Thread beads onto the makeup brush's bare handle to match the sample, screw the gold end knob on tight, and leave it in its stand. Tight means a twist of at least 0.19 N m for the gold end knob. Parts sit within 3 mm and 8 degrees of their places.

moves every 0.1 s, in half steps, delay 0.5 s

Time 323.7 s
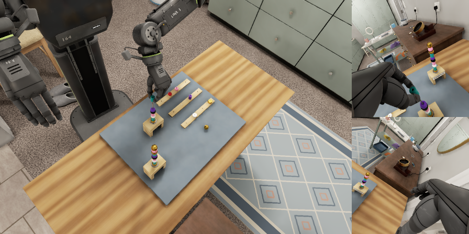C560 R439611318500600500561500421081t513490603i518589604m503590605r489590602l476588586e351579352 L493664360479595478428500569003t514472605i514451606m506462553r491464547l482464542e530613448

L500514504
L500530504
L500546504
L498552502
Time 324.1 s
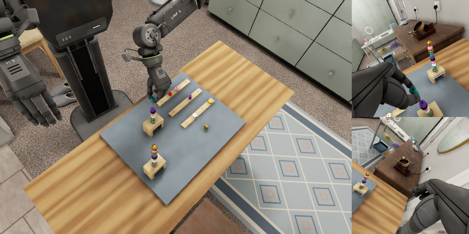C560 R439611318500600500561500421081t513490603i518589604m503590605r489590602l476588586e351579352 L493665360479595478428500569003t514472605i514451606m506462553r491464547l482464542e530614447

L498546502
L498534502t500492498i500508497
L500518502t500497499i500503499
L498508502t500501500i500499500
Lt500501500i501499500e498494496
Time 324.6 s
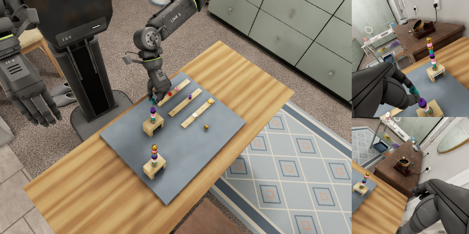C560 R439611318500600500561500421081t513490603i518589604m503590605r489590602l476588586e351579352 L493669360479595478428500569003t514472605i514451606m506462553r491464547l482464542e530616447

Lt500502500i500498500
Lt500502500i500498500
L500498502t500505500i500494500m500500501r500501501l500501501
Lt499504500i499495500m500500503r500500503l501503502
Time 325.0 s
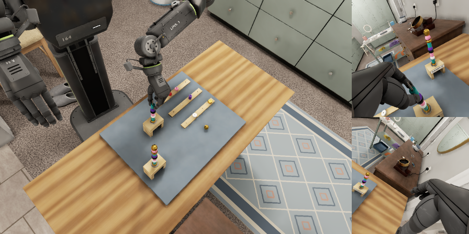C560 R439611318500600500561500421081t513490603i518589604m503590605r489590602l476588586e351579352 L493676360479595478428500569003t514472605i513451606m506462553r491464547l482464542e531620446

Lt499502499i499497499m500500505r500500504l501502504
Lm500500505r500501503l501501505
Lr501502504
Ll500500503
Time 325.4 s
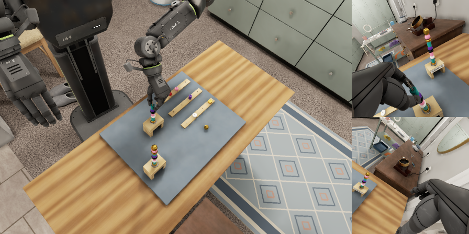C560 R439611318500600500561500421081t513490603i518589604m503590605r489590602l476588586e351579352 L493677360479595478428500569006t514474605i514448606m506462553r491464547l482464542e530619446

Lm499500502r500501503
hold
Ll500500501
Lm500500502r500500501
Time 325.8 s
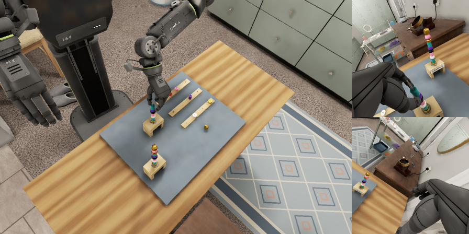C560 R439611318500600500561500421081t513490603i518589604m503590605r489590602l476588586e351579352 L493677360479595478428500569012t513478604i513444605m506462557r491465551l482467546e530619446

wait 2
L513496517m500501501
L528494532t500504500i500496500
L551500551
L570510564
L587530569e517522601
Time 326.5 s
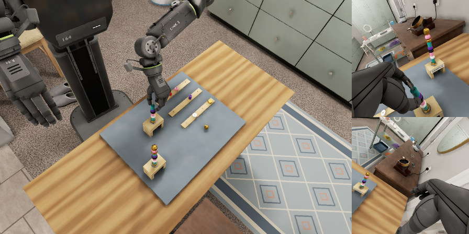C560 R439611318500600500561500421081t513490603i518589604m503590605r489590602l476588586e351579352 L493676360479595478428500569012t513478604i513443605m505463561r492467555l482467550e530619446

L594548566e513526603
L598560562e506530596
L600564562e500534586
L600564562e495532578
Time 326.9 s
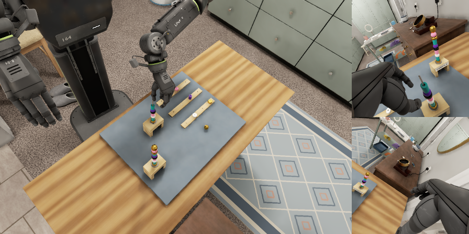C560 R439611318500600500561500421081t513490603i518589604m503590605r489590602l476588586e351579352 L499676365479595477428500569016t513481604i513440605m505464562r492467555l482467550e532619452

L598564562e493526571
L598564562e492522563
L598564562e491518553
L598564560
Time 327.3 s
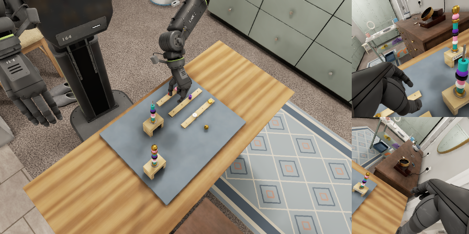C560 R439611318500600500561500421081t513490603i518589604m503590605r489590602l476588586e351579352 L515684376478595478428500569017t513481604i513440605m505464562r492467555l482467550e535624469

L594562558
L579550549
L561536538
L533520522
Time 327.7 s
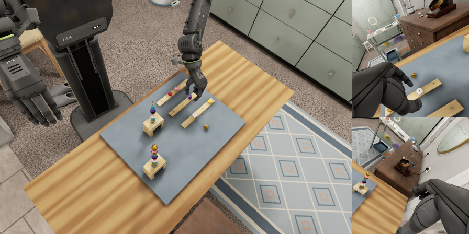C560 R439611318500600500561500421081t513490603i518589604m503590605r489590602l476588586e351579352 L532695386478595478428500569017t513481604i513440605m505464562r492467555l482467550e534629482

hold
hold
hold
L498498500
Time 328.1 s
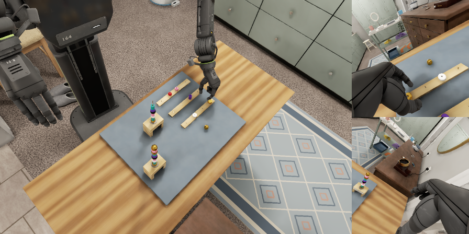C560 R439611318500600500561500421081t513490603i518589604m503590605r489590602l476588586e351579352 L547705395478595478428500569017t513481604i513440605m505464562r492467555l482467550e532631489

hold
hold
L496498500
hold
hold
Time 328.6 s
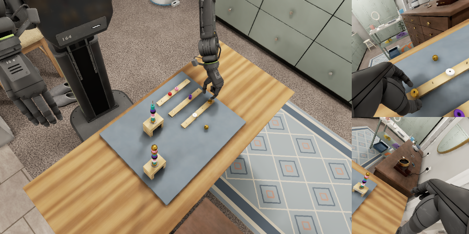C560 R439611318500600500561500421081t513490603i518589604m503590605r489590602l476588586e351579352 L551707397479595478428500569017t513481604i513440605m505464562r492467555l482467550e532632490

L498498500
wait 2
L508508493
L515518489
L521530487
L519534487
L513532491
L506526496
L500518500
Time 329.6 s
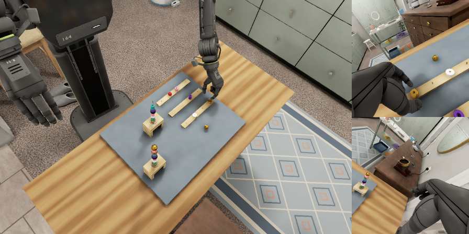C560 R439611318500600500561500421081t513490603i518589604m503590605r489590602l476588586e351579352 L550707397479595478428500569017t513481604i513440605m505464562r492467555l482467550e532632489

L498508502
hold
Lt500498500i500502500
Lt500496500i500504500
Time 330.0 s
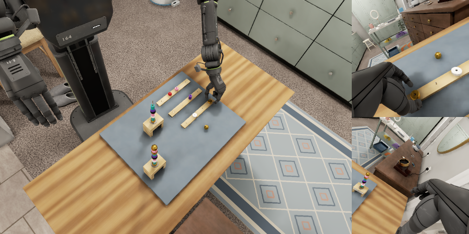C560 R439611318500600500561500421081t513490603i518589604m503590605r489590602l476588586e351579352 L554713394478595478428500569017t513481604i513440605m505464562r492467555l482467550e533634484

Li500504500
Lt500497500i500504500
Lt500497500i500504500
Li500504500
Lt500497500i500505500
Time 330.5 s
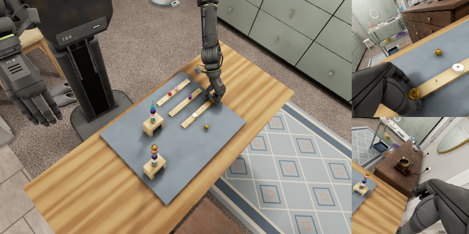C560 R439611318500600500561500421081t513490603i518589604m503590605r489590602l476588586e351579352 L554716394479595478428500569017t513481604i513440605m505464562r492467555l482467550e533635483

Lt499502500i500505500
Lt500498500i500503499
Lt500494498i501507497m500500498r500499498l500500498
Lt500492498m500500497r500500497
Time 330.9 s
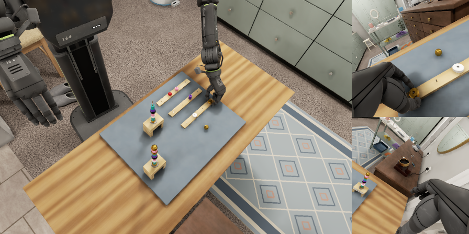C560 R439611318500600500561500421081t513490603i518589604m503590605r489590602l476588586e351579352 L554716394479595478428500569011t513477604i513445605m505464562r492467555l482467550e533635483

Lt500491498i501507498l501500498
Lt501493499i501505499m500500497r500500498l501499498
Lt500496500i500503500r500500498
Lm500500498l500500498
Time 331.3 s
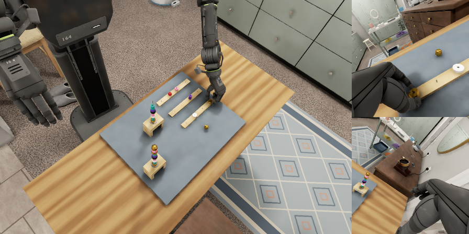C560 R439611318500600500561500421081t513490603i518589604m503590605r489590602l476588586e351579352 L554715394479595478428500569009t513477604i513448606m505464562r492467555l482467550e533635483

Lt500497499i500504499r500499499l500500499
Lt501496499
L498492500t501494498i501506498m500500499r500499499
L498476500t501495499i501504499l500500499e502484498
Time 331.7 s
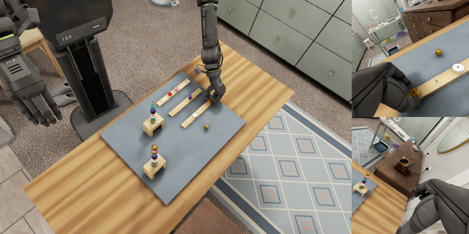C560 R439611318500600500561500421081t513490603i518589604m503590605r489590602l476588586e351579352 L554715394479595478428500569007t513475604i513448605m505464559r492466552l482467547e533635483

L490460497t500496499
L477446489
L455436479l500500501
L432428466
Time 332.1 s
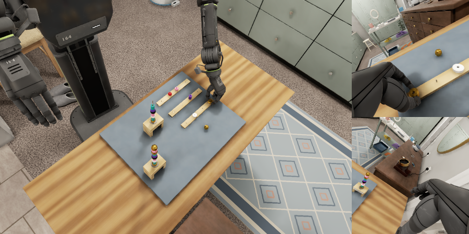C560 R439611318500600500561500421081t513490603i518589604m503590605r489590602l476588586e351579352 L554715394479595478428500569008t513476604i513448605m505464557r492466551l482466546e533635483

L415424457
L407420452t500495499
L405420450i500505499l500500499e506476468
L403418450t501493498i501506498m500499499r500500499e505470458
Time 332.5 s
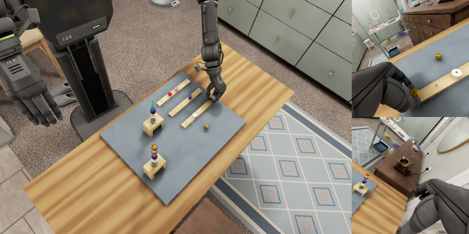C560 R439611318500600500561500421081t513490603i518589604m503590605r489590602l476588586e351579352 L554711394479595478428500569007t513476604i513448605m505463557r492465550l482466545e533632484

L403418452i501508498m500499498e505466450
L403420452t501492498i501508497r500499498l500499498e504466444
L403420452m500500498e502462436
L405420452m500500498e499458430
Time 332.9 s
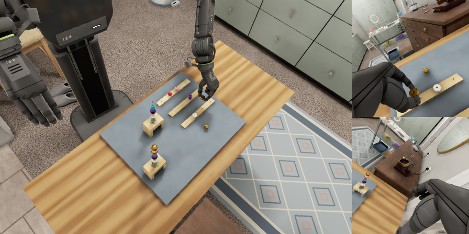C560 R439611319500600500561500421081t513490603i518589604m503590605r489590602l476588586e351579352 L543700388479595478428500569007t513476604i513448605m505463557r492465550l482466546e533629484

L405420452r499499499e495456424
L405420452e491452422
L407428452e484454415
L413442452e480460415
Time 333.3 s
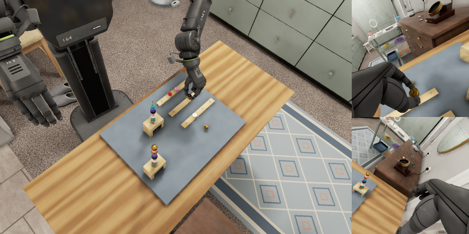C560 R439611318500600500561500421081t513490603i518589604m503590605r489590602l476588586e351579352 L525684379479595478427500569007t513475604i513448605m505462555r492465549l482466545e534624477

L425462453e479470419
L441484458e481484431
L460498467e487494449
Lt501493498i501506498
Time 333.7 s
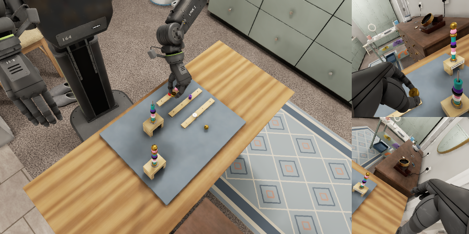C560 R439611318500600500561500421081t513490603i518589604m503590605r489590602l476588586e351579352 L509671370479595478427500569007t513475604i513449605m505462553r491464548l481465543e534617464

L492502495t501496499i500503499m500500501r500501500
Lm500500502r500501502l501501501
Lm500500503l501501502
Lr500501502
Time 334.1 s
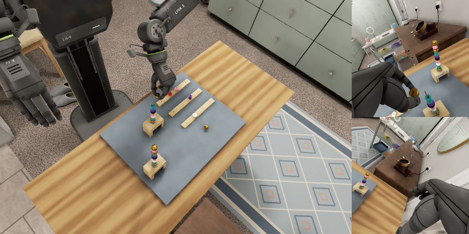C560 R439611318500600500561500421081t513490603i518589604m503590605r489590602l476588586e351579352 L496663362479595478428500569007t513475604i513449605m505462553r491464547l481465543e530611451

hold
L500498502
hold
L502498504
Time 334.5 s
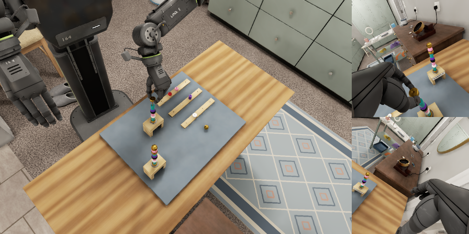C560 R439611318500600500561500421081t513490603i518589604m503590605r489590602l476588586e351579352 L493664359479595478428500569008t513475604i513448605m505463553r491464548l481465543e529611447

hold
hold
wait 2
L498500502
L496504504
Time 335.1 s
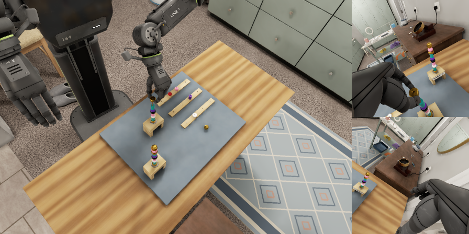C560 R439611318500600500561500421081t513490603i518589604m503590605r489590602l476588586e351579352 L493664359479595478428500569008t513475604i513447605m505463556r491465550l482466545e529611447

L496508504
L496510504
L498510502
L498510502
Lt499497499m500501501r500500501l500500501
L500504502
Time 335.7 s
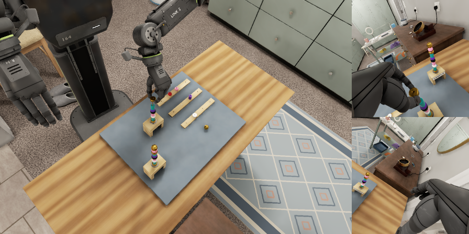C560 R439611318500600500561500421081t513490603i518589604m503590605r489590602l476588586e351579352 L493664360479595478428500569008t513475604i513447605m505463556r491465550l482466545e529611447

hold
hold
hold
L498512502
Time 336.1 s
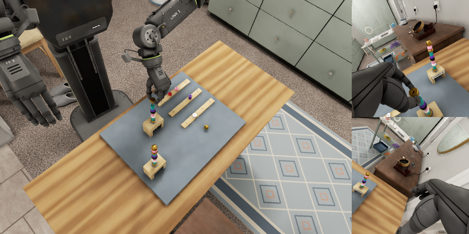C560 R439611318500600500561500421081t513490603i518589604m503590605r489590602l476588586e351579352 L493666360479595478428500569008t513475604i513447605m505463556r491465550l482466545e529612447

L498526502
L498532502
L500528502t501497500i501503500
L500518502t500499500i500501500
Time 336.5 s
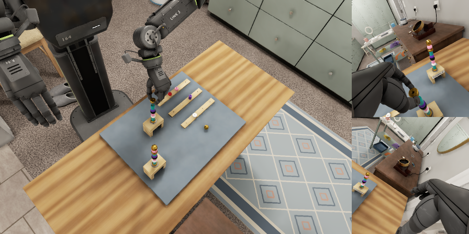C560 R439611318500600500561500421081t513490603i518589604m503590605r489590602l476588586e351579352 L493667360479595478428500569007t512476604i513448605m505464557r491465551l482466546e530612447

Lt500501500i500499500
Lt500502500
L498500504t500502500i500498500
Lt500503500i500497500
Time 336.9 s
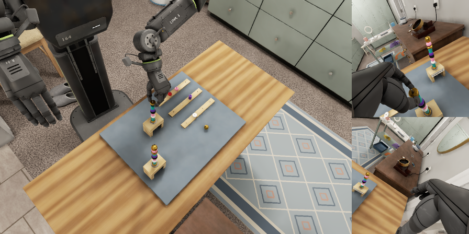C560 R439611318500600500561500421081t513490603i518589604m503590605r489590602l476588586e351579352 L493671360479595478428500569007t512475604i513448605m505464557r491465551l482466546e530614446

Lt500502500i500496500m500500501r500500501l500500501
Lt500502500m500500502r500500502
Li499498500m500501503r500501503l500500501
Lm500501503l500500501
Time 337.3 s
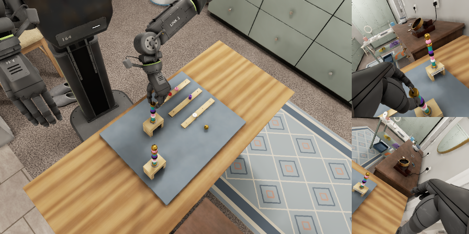C560 R439611318500600500561500421081t513490603i518589604m503590605r489590602l476588586e351579352 L493672359479595478428500569010t512477604i513446605m505464557r491465551l482466546e530616446

Li500499500m500500502r500501502l500500501
Lm500500502r500500502l501500501
Ll501500501
Lm500499501
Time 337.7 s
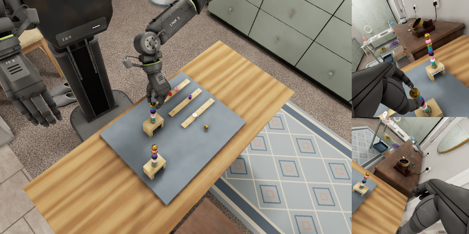C560 R439611318500600500561500421081t513490603i518589604m503590605r489590602l476588586e351579352 L493672360479595478428500569014t512479604i513442605m505464558r491465552l481466547e530616446

Lm500499501l500500501
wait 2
L513496517
L528494534e511496543
L544504561e519502577
L551520581
L546544597
L539566606
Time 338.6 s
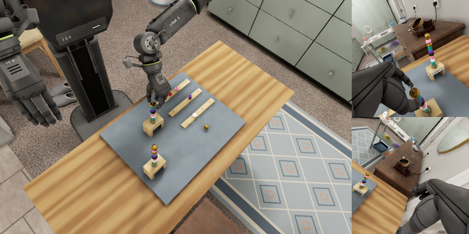C560 R439611318500600500561500421081t513490603i518589604m503590605r489590602l476588586e351579352 L493672360479595478428500569015t512480604i513441605m506464562r491466556l482466549e530616446

L531578608
L527584608
L527584608
L527584608
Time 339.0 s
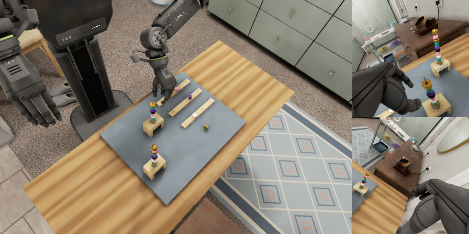C560 R439611318500600500561500421081t513490603i518589604m503590605r489590602l476588586e350579352 L499673368479595477428500569015t512480604i513441605m506464562r491466556l482466549e533616457

L527584606
L527580602
L522568587
L516552567
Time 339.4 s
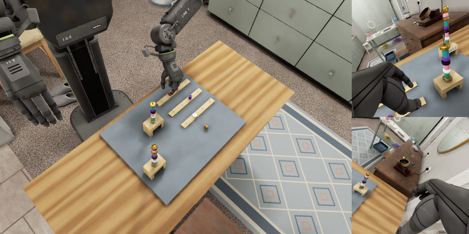C560 R439611318500600500561500421081t513490603i518589604m503590605r489590602l476588586e351579352 L505683383479595477428500569015t512480604i513441605m506464562r491466556l482466549e534625476

L509530540
L503514520
hold
hold
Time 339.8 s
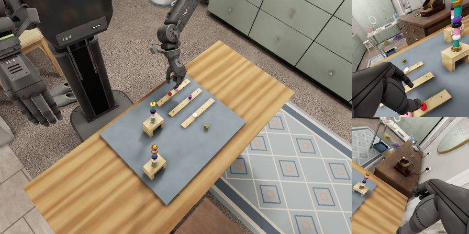C560 R439611319500600500561500421081t513490603i518589604m503590605r489590602l476588586e351579352 L511699403479595477428500569015t512480604i513441605m506464562r491466556l482466549e530633496

hold
hold
hold
L496498498
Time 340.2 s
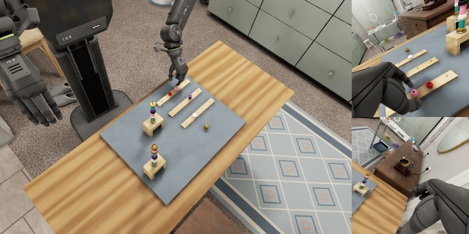C560 R439611319500600500561500421081t513490603i518589604m503590605r489590602l476588586e351579352 L513706412479595477428500569015t512480604i513441605m506464562r491466556l482466549e526635504

hold
hold
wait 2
L510510495
L519520489
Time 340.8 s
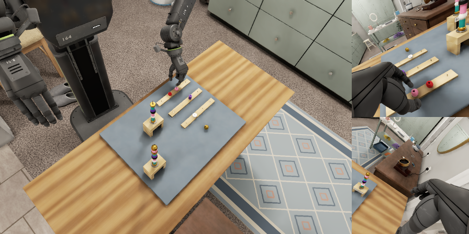C560 R439611318500600500561500421081t513490603i518589604m503590605r489590602l476588586e351579352 L513707412479595478428500569015t512480604i513441605m506464562r491466556l482466549e526635504

L525530484
L521534487
L512534493
L504530498
hold
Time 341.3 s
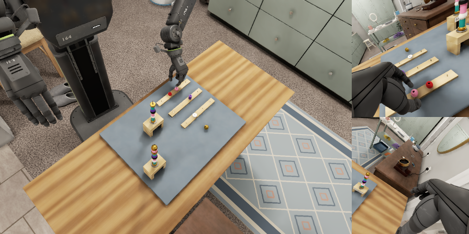C560 R439611319500600500561500421081t513490603i518589604m503590605r489590602l476588586e351579352 L513707411479595478428500569015t512480604i513441605m506464562r491466556l482466549e526635504

L498508500
hold
Lt501498500i500502500l501501501
Lt501496500i500505500
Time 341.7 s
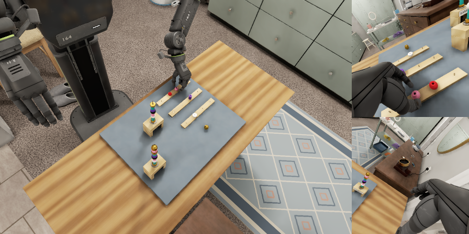C560 R439611318500600500561500421081t513490603i518589604m503590605r489590602l476588586e351579352 L517712409478595478428500569015t512480604i513441605m506464562r491466556l482466549e528636500

Lt500496500
Lt500497500i500505500
Lt500497500i500505500
Lt500497500i500505500
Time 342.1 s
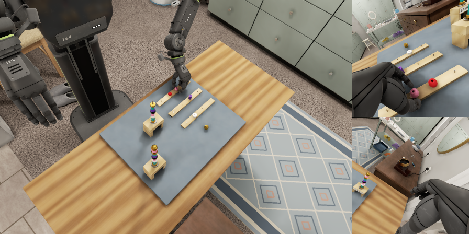C560 R439611318500600500561500421081t513490603i518589604m503590605r489590602l476588586e351579352 L517715409479595478428500569015t512480604i513441605m506464562r491466556l482466549e529637498

Lt500501500i500501500
Lt500496499i501505498m500500499r500500499l500500499
Lt501491498i502509497m500500497r500500497l500500498
Li501508497
